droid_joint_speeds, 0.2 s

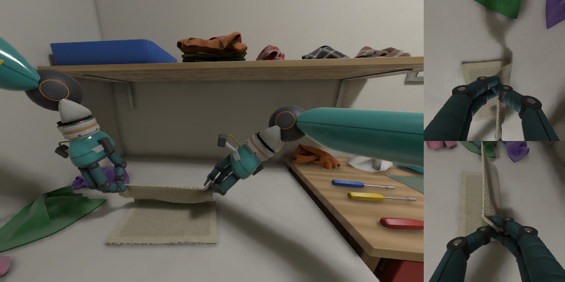R joints 61 36 -55 84 83 -53 45, 522 21 860, 15 65 -74, 99 -4 16, 0, tips 0 -3 144, 12 3 147, -12 0 146. L joints 103 67 -119 99 -77 38 41, 498 260 869, 18 -17 -97, 98 -3 18, 0, tips 0 4 145, 12 0 145, -12 -2 147. Torso joints 484. Base. Head 3 17. Camera 201 5 1085, 95 5 -30, 5 -100 0

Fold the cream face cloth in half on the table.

[-0.15, 0.09, -0.06, 0.31, -0.28, 0.17, 0.16, 1.00, 0.000, 0.000, 0.000, 0.000, 0.000, 0.000, 0.000, 0.000, 0.000, 0.06, 0.10, -0.21, 0.38, -0.60, -0.31, 0.57, 1.00, 0.000, 0.000, 0.000, 0.000, 0.000, 0.000, 0.000, 0.000, 0.000, 0.000, 0.000, 0.000, 0.00, 0.00, 0.00]
